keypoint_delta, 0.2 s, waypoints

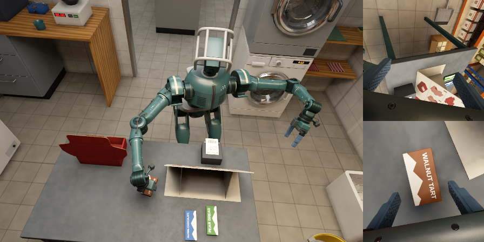R -134 1138 495, 8 96 25, 96 -1 -29, 84. L 645 974 707, -33 85 -40, -14 -47 -87, 110. Base. Camera 1194, 3 76 64, 100 -4 0

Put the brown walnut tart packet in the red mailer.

R501532505500500500500500500 L500500500 B500500500
